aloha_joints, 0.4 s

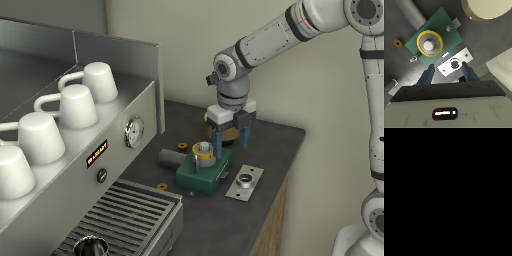R joints 21 11 120 0 49 13, 450 -150 100, 0 0 -100, -55 -83 0, 68. Torso joints 502. Base. Camera 121 906 864, 32 -78 -54, -93 -37 0
[0.366, 0.192, 2.094, -0.004, 0.853, 0.220, 0.62, 0.502, 0.000, 0.000, 0.000]

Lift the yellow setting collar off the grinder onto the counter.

[0.319, 0.295, 1.900, -0.005, 0.950, 1.068, 0.62, 0.502, 0.000, 0.000, 0.000]
